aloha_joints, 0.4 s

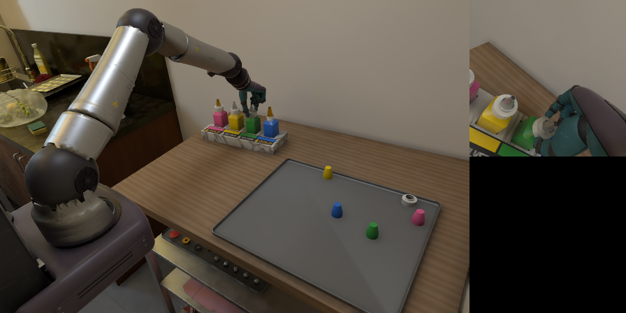R joints -17 61 -13 59 9 24 4, 777 130 121, 1 -1 -100, 100 5 1, 22, tips 17 22 124, 14 72 126, 6 45 69, -10 42 62, -22 40 56. Torso joints 771. Base. Camera -98 -552 627, 63 57 -53, 62 -78 -11
[-0.292, 1.064, -0.222, 1.027, 0.157, 0.414, 0.075, 0.23, 0.017, 0.022, 0.124, 0.014, 0.072, 0.126, 0.006, 0.045, 0.069, -0.010, 0.042, 0.062, -0.022, 0.040, 0.056, 0.771, 0.000, 0.000, 0.000]

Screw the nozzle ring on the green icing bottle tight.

[-0.292, 1.065, -0.223, 1.025, 0.157, 0.415, 0.076, 0.12, -0.005, 0.030, 0.125, 0.035, 0.064, 0.126, 0.006, 0.045, 0.069, -0.010, 0.042, 0.061, -0.022, 0.040, 0.055, 0.771, 0.000, 0.000, 0.000]
